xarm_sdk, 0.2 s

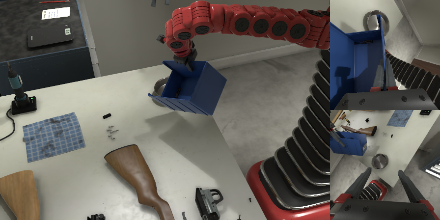R 634 -364 1217, 30 56 -77, 46 -79 -40, 80. L 623 29 1155, -33 -37 -87, -61 -62 49, 3. Camera 984 1198 2043, -16 -73 -67, -97 26 -5
right.set_servo_cartesian([634.0, -364.3, 1217.3, -152.7, -29.7, 16.0])
right.set_gripper_position(850)
left.set_servo_cartesian([623.1, 29.5, 1155.1, 150.5, -1.6, -44.0])
left.set_gripper_position(29)

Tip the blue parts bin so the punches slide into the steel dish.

right.set_servo_cartesian([633.9, -364.4, 1217.5, -152.7, -29.6, 16.1])
left.set_servo_cartesian([621.8, -29.7, 1165.8, 142.8, 1.0, -34.4])
left.set_gripper_position(14)
